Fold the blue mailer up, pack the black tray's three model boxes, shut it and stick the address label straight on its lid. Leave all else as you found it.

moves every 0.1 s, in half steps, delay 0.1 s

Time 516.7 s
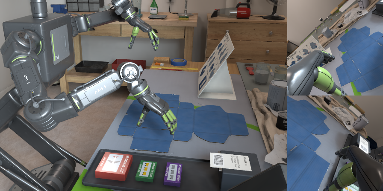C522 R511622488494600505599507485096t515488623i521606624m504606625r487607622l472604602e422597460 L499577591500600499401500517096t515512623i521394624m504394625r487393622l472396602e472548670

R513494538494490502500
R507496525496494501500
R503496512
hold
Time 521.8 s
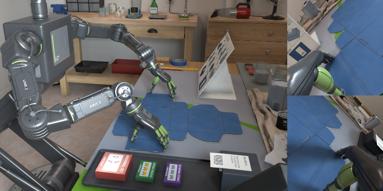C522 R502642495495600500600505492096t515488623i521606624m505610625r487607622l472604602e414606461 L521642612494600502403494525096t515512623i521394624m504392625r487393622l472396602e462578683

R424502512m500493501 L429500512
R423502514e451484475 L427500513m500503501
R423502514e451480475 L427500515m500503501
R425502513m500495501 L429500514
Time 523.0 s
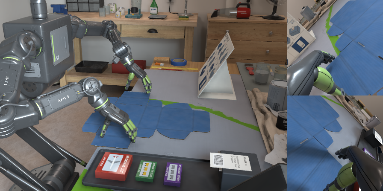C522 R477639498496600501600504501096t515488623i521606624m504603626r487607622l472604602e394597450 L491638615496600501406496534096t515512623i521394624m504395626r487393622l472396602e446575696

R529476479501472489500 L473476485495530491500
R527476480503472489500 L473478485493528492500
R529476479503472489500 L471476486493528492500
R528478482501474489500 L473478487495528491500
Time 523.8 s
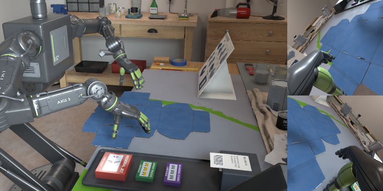C522 R488631491508600503594492534096t515488623i521606624m504606625r487607622l472604602e394590447 L482630610507600494424509564096t515512623i521394624m504394626r487393622l472396602e439571701

L498498501
hold
R499498502
hold
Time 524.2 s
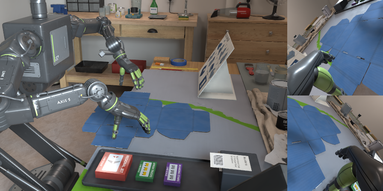C522 R488631491508600503594491534096t515488623i521606624m504606625r487607622l472604602e394590447 L482630610506600494424509564096t515512623i521394624m504394626r487393622l472396602e438571701

hold
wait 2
Le498510499
Le494518500
Le492522500
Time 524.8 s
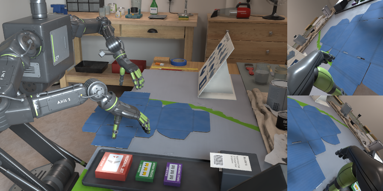C522 R488631491508600503594491534096t515488623i521606624m504606625r487607622l472604602e394590447 L482630610507600494424509564096t515512623i521394624m504394626r487393622l472396602e438572701

Le490524501
Le491524498
Le489526499
Le491528496
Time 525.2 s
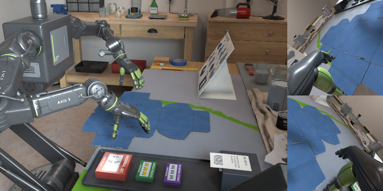C522 R488631491508600503594491534096t515488623i521606624m504606625r487607622l472604602e394590447 L482630610506600494424508564096t515512623i521394624m504394626r487393622l472396602e436577701

L500500500e489532497
Le488534495
Le488536493
Le485542492
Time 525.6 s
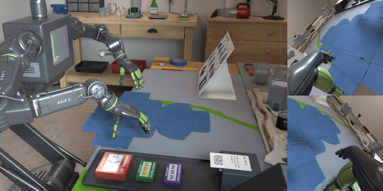C522 R487631491508600503594491534096t515488623i521606624m504606625r487607622l472604602e394590447 L482630610506600494424509564096t515512623i521394624m504394626r487393622l472396602e434583700

Le484546488
L500498500e481552485
Le480558481
Le478564475
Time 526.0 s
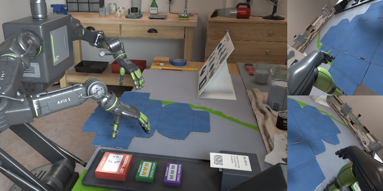C522 R487631491508600503594491534096t515488623i521606624m504606625r487607622l472604602e394590447 L482630610506600494424509564096t515512623i521394624m504394626r487393622l472396602e430593698

Le476568467
L500498500e474572462
Le476574453
Le476574445
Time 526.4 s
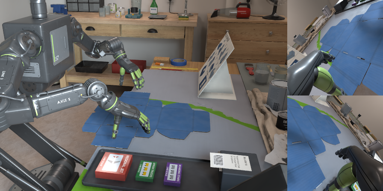C522 R487631491508600503594491534096t515488623i521606624m504606625r487607622l472604602e394590447 L482630610506600494424509564096t515512623i521394624m504394626r487393622l472396602e424611689

L500498500e475572436
L500498500501500498500e479566435
Le487542456
hold
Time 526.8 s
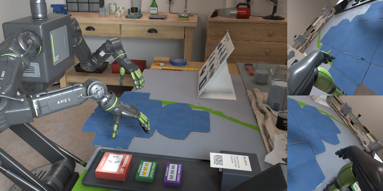C522 R487631491508600503594491534096t515488623i521606624m504606625r487607622l472604602e394590447 L482630610507600494424509564096t515512623i521394624m504394626r487393622l472396602e420623678

hold
hold
Lt501500500
Lt520488503i501493497m500496499r500499500
Lt550458496i503480489m500483496r499491497l499498499
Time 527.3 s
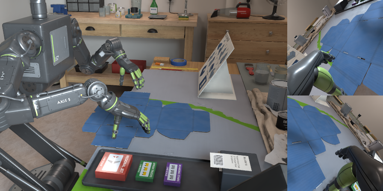C522 R487631491508600503594491534096t515488623i521606624m504606625r487607622l472604602e394590447 L482630610507600495424509564096t515512623i521394624m504394626r487393622l472396602e419624676

Lt558429477i504472482m500469489r498484494l495492495
Lt532413458i505470476m500462481r496471483l491486489
Lt494425457m500476486l491486487
Lt478455474i502489489m500489491r498486489
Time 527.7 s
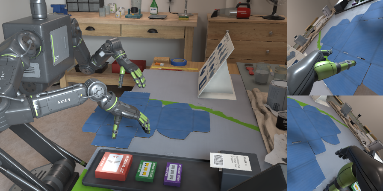C522 R487631491508600503594491534096t515488623i521606624m504606625r487607622l472604602e394590447 L482630610507600495424509564053t580428592i526365606m504355611r484368610l465385595e419624676

Li500495494m500494494r499492492l497496495
Lt489493498r499493493l498497496
Li500497496
Re498518507 Lt497498499m500498498l499497496
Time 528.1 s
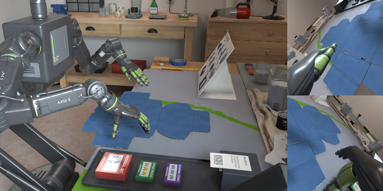C522 R487631491508600503594491534096t515488623i521606624m504606625r487607622l472604602e394590447 L482630610507600495424509564029t558398575i526360601m504347603r483357599l461381590e419624676

Re497542518 Lm500498498
Re497556526
R501498502e501560531 Lt501500500
Re504562536
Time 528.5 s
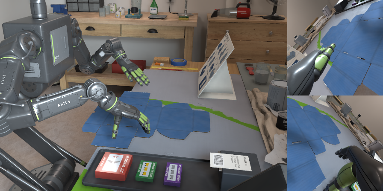C522 R487631491508600504594491534096t515488623i521606624m504606625r487607622l472604602e393597451 L482630610507600495424509564029t556396574i526360601m504345601r483355597l461381590e419624676

Re505564540 Lt499500500m500501501
R500498500e508566548 Lt497499500
Re511564553 Lm500501501
R500498500498500499500e516560556 Lt499499500
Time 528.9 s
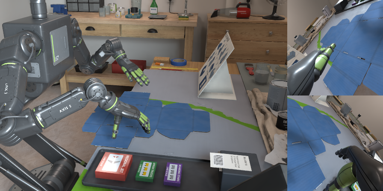C522 R487631491508600504594491534096t515488623i521606624m504606625r487607622l472604602e394611459 L482630610507600495424509564028t556396574i526360601m504346601r483355597l461380589e419624676

Re512540540 Lt501500500
hold
Lt501500500
Lt502501500
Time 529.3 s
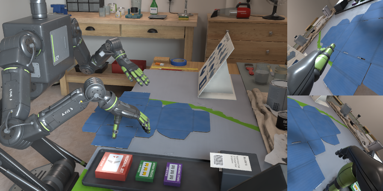C522 R487631491509600503594491534096t515488623i521606624m504606625r487607622l472604602e396620468 L482630610507600494424509564028t555396574i526360601m504346602r483355597l461380589e419624676

Lt499500500
hold
Rt514509502i501506498m500503500 Lt499500500
Rt545536498i502518491m500511498r499507498l499501499
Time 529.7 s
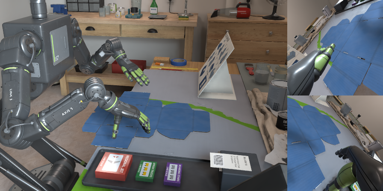C522 R487631491508600503594491534096t516488623i521606624m504606625r487607622l472604602e396619467 L482630610507600495424509564028t555396574i526359601m504346602r483355597l461380589e419624676

Rt559565481i504527484m500531490r498516493l497504498
Rt540585461i504529478m500535485r496530483l493511492
Rt500580454i503518484m500531481l490519483
Rt480551470m500515489r497519484l492513488
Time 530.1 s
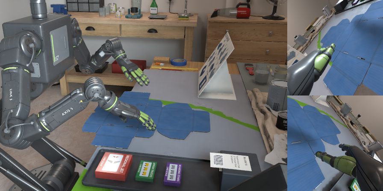C522 R487631491508600503594491534057t581566596i525637605m504641613r484632610l467611598e396619467 L482630610507600495424509564028t555396574i526359601m504346602r483355597l461380589e419624676

Rt480523488i501504495m500508492r499509492
Rt489508497i501503496r499506494l498502497
R500500500500498500500t494503499m500500499l499502497 L498500501500502500500
R509510489503486497500m500499500 L479510498496514499500
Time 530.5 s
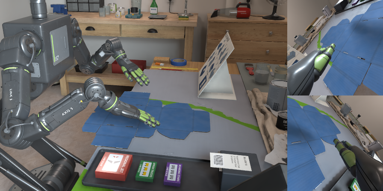C522 R488631491508600503594491534029t558603575i527643597m504651605r482645598l461620589e396619467 L482630610507600494424509564028t555396574i526359601m504346602r483355597l461380589e419624676

R521518477507474494500m500499500r500500499 L456522492493528498500
R527522469510468491500t499501500m500504495r500500499 L445526489493534496500
R528524469510468491500r500499500 L446526486491536496500e440486522
R531524470510468491500r500499500 L448528486491536496500e447486517
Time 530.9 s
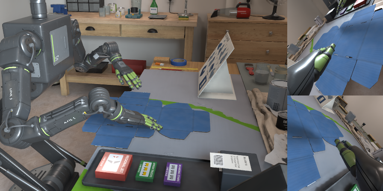C522 R492635486512599510585485551027t556604575i527643596m504648608r483642602l461620589e397618466 L473635608507599488439514578028t555396574i526359601m504346602r483355597l461380589e410622681

R534526474509468489500t501500500r500504495 L449530483491536496500
R536526475507468490500t500500499 L453530482491536496500
R536526475507468490500t501500500 L453528480491536496500
R537524477508468491500t497501500 L454528478491536496500l499498497
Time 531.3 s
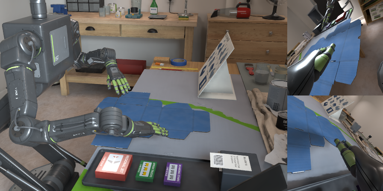C522 R500641481515597520569475568028t557603574i527643596m504650607r483642602l461620589e406617467 L462641604506598480462521590028t555396574i526359601m504346602r483355597l461380589e400619685

R539524476508468491500t494502500 L453528476491536496500
R540524480507468490500t495502500 L457528475491534496500
R539522483505470490500t498501500r500499500 L461524474491532496500e500506494
R533524492504476493500t499500500r499503496 L469534478493526498500
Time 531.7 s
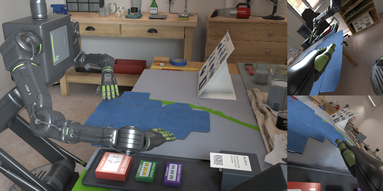C522 R508646477516594530548466581026t552605574i527643596m504650607r483642601l461620589e422611470 L452648598503596472488528595028t555396574i526359601m504346602r483355597l460380589e398616687

R526528503505482494500t501500500 L477548484496518499500
R520532517501490498500t503499500 L487550489498512499500
R514532527 L496538495
R507526525r500503496 L502526499
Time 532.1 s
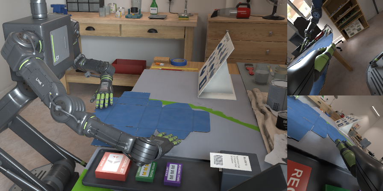C522 R514652479515593534537462585027t555604574i527643596m504650607r482642601l461620589e438600475 L448657594500595469500531595029t555396574i526359600m504346602r483355597l460380589e398619684

R501512512500500500500t501499500 L502524501
Rt501499500 L502518501i501497496r500499499
Rt500499500 L502510499r500501500l499498497
R503500516502500499500t500501500 Lr500500499
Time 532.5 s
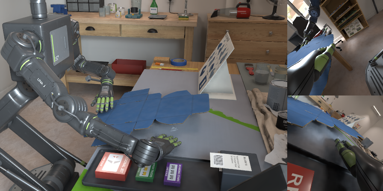C522 R514655482515593534537462585028t556604574i527643596m504650607r483642601l461620588e439601477 L449662594500595469500531595029t555396574i527359600m504346601r483354597l461379588e398620683

R506504544504500499500 Li500497496r500501500l499498497
R510506564506500498500 Ll499498496
R512504569505500496500 L500498500501500502500
R513502567507500496500 Ll498498496
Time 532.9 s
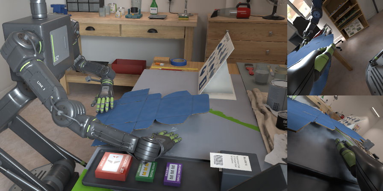C522 R516656492516592537537460584027t556604574i527643596m504650607r483642601l461621588e437606480 L449662594501595469500531595029t555396574i526359600m504346601r483355597l461378586e397620683

R512502563511500495500 Lr500501501l498498496
R511500561513500494500 Ll498498496
R510500562515500494500 Ll498498495
R509498545511500495500 L498492501r499501502l498497494
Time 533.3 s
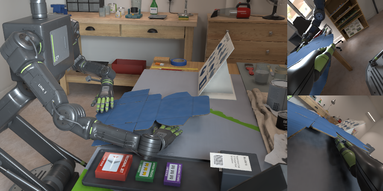C522 R519656506519588544535452580027t555604574i527643596m504650607r483642601l461621588e436613486 L449662594500595469500531595029t555396574i526359600m504346601r483355597l460377585e398620683

L496478501l499497493
Ri500500501 L496468501r500499500l500497496
L498466501r500499499l501501501
L517464495l501503505e521508494
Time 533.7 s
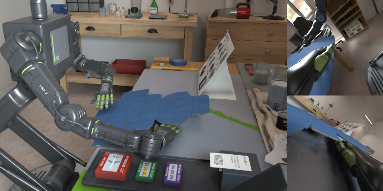C522 R520656510521586547534449579028t555604574i527644597m504650607r483642601l461621588e436614488 L449657594500595469500531595029t555396574i526359600m504346601r482355598l459373580e398619684

Ri499498502 L546462485
Ri499497503 L567462479500498500500
Ri500498501 L578464475l500500499
Ri500501498 L564472475500490500500l500499498
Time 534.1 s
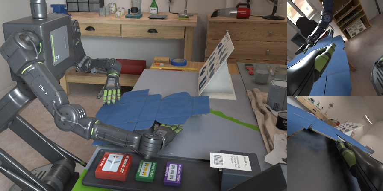C522 R520656510521586547534449579026t556604574i526641600m504650607r483642601l461621588e436614488 L459649591500595469499531595029t555396574i526359600m504346601r482355597l460377585e408622681

Ri501503496 L539484478502478501500l500500499
L513496480502470501500l500501501
L500500479504466499500
L496504478504464499500
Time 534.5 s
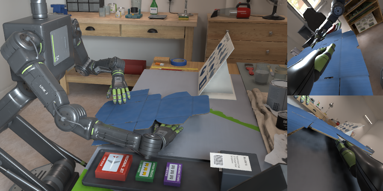C522 R520656510521586547534449579027t556604574i527643597m504650607r483642601l461621588e436614488 L467647586504596471483529594029t555396574i526359600m504346601r482355597l460377585e414626675

L497504476502464499500
L499504473502464501500
L499504473504464501500e456534434
Ri499500500 L500504473504466501500
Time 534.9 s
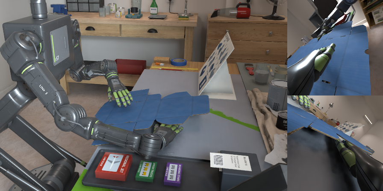C522 R520656510521586547534449579027t556604574i527643597m504650606r483642601l461621588e436614488 L467648581510596476458526587029t555396574i526359600m504346601r482355597l460378585e406632667

L501506475504468499500
L501514481504478499500
L498524492502490499500
Ri500500501 L498530501
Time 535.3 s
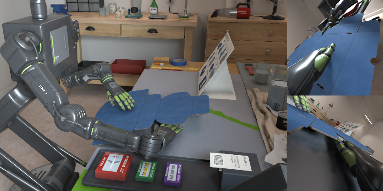C522 R520656510521586547534449579027t556604574i526643597m504650606r483642601l461621588e436614488 L467651576514597481442524578029t555396574i526359600m504346601r482355597l460378585e398637653

L497530503
Ri501501500 L497526503
Ri501502498 Li500499498
Ri500499501 Li501499498r501502503
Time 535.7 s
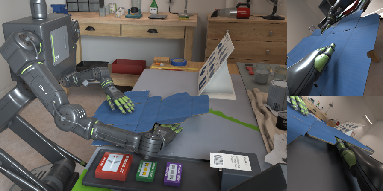C522 R520657510521586547534449579027t556604574i527644597m504650606r483642601l461621588e436614488 L467656576516597480441526577031t555396574i526357598m504344598r482353595l460378585e394637654

Ri500500499l499502497 Lm501503504r501503503
Ri500499501 Lm501504504r501504504
Ri500502497 Li501499498m501504505
Li501499497m501505506
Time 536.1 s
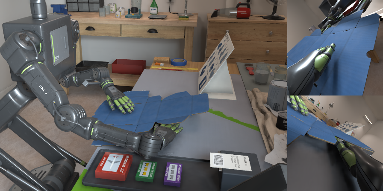C522 R520657510521586547534449579027t556604574i527642598m504650606r483642601l460621588e436614488 L467656576516596479441526577031t555396574i526357598m504344599r482354595l460378585e394637655

R501496502i500503497 Li501499497m501506507
Li501499497
Ri500501498 Li501499496m501506507r501504504
Ri500499500 Li501498495m501507507r501504505
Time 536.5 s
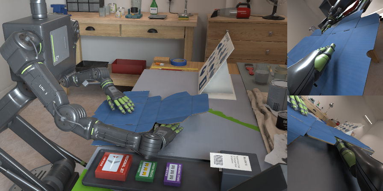C522 R520656510521586547534449579028t556604574i527645596m504650606r483642601l460621588e436614488 L467656576516596479441526577030t555396574i527357598m504345600r482354596l460378585e394637655

Ri500498502
R501492502i501502496 Li500500501m501507508r501504505
R503476503502500499500i501504494 Li499500502
R505458503i501505493 Li499501503m501507508
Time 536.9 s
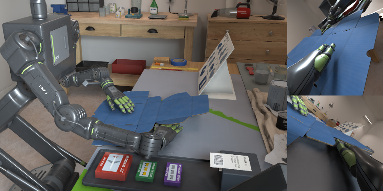C522 R520656510521586547534448579027t556604575i527641600m504650606r483642601l460621588e436614488 L467656576516596479441526577031t555396574i527355595m504345600r482355597l460378585e394637654

R499444502502494499500 Lm501508508
R491434505502486499500i500502497 Lm502509509
R495438510496484493500t497502499i500500499
R500446515490484486500t497502499i500502497 Lr501505506
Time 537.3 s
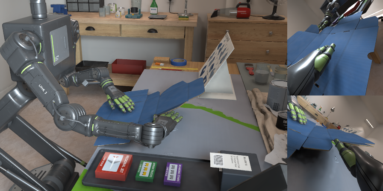C522 R519643511520585548526448581027t558603574i526641601m504650606r483642601l460621588e436613486 L468655576518596478441528576031t555396574i527356597m504345600r482354596l460378585e393636655

R506452521486482479500t496502499 Lm502509510
R510454526482482474500t498501499i501504494 Lr502506507
R504458530482486472500i501505493 Lm503510511r503506507
R493458533482492472500t496501501i502505492e479514492 L494514500
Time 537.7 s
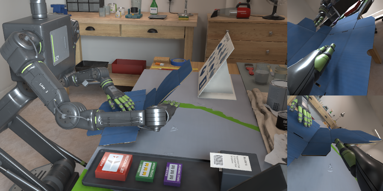C522 R521633515530586541507456589026t558604573i525640602m504650606r483642601l460621588e437612486 L468655577518596478441529575030t555396574i527356597m502345600r481354597l460378585e393636655

R473462537482498472500i502505492 Lm504510511r504505506
R455468540484502473500i502505492 Lm505510510r504505505
R442490536485504485500t495501501i503504492
R434514532486504496500i503504491 Lm505509509r503504504
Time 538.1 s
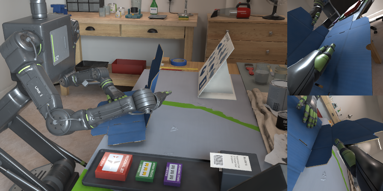C522 R514627521545584530501466594028t556604574i525643598m504650606r483642601l460621588e426619483 L468655576518596478441529575029t555396574i527356597m503348603r483357599l460378585e393636655

R438538522485506500500i503503492
R443550512484508503500t495502500i504503494 Lm505508508r502502503
R450554508482508503500i503502498 Lm505507507r501501501
R458550506480508504500i503500501 Lm503506505r500502502
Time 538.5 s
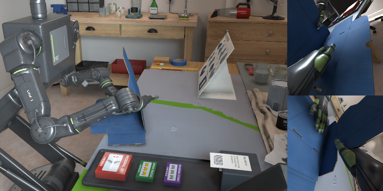C522 R503635523545587521505474596029t556604575i527646590m504650606r483642601l460621588e417624482 L467656576517596479441527576028t555396574i527356597m506350605r485358601l460378585e393636655

R464542504482508503500r500499500 Lm502505505r498499498
R470530503484506503500i502499503r500503496 Lm502504504r498499499
R482518501490504501500i501499503 Lm501504504r498498498
Rt499500500i501498504 Lm501503503r499498497
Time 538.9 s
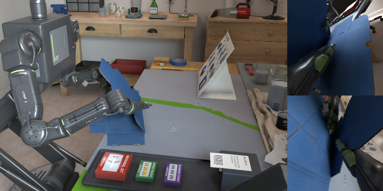C522 R496641523544589510510485598029t553605574i528647591m504650606r483641603l460621588e408626480 L467656576516596479441526576028t555396574i527356597m506349605r483358600l460378585e393636655

Ri501496506 Lr499498498
Lm500503503
Ri501498503 Lm500503503
Lm500502503
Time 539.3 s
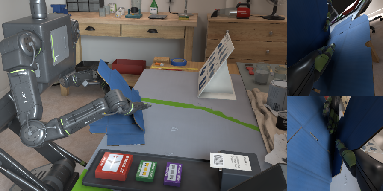C522 R496642523544589509510485598027t553605574i528644596m504650606r483642601l460621587e407626480 L467656576516597479441526577029t555396574i527356597m506348604r482355598l460378585e393636655

Ri500499501
Lm500503503
Ri500498502 Lm499504504
Lm499503503
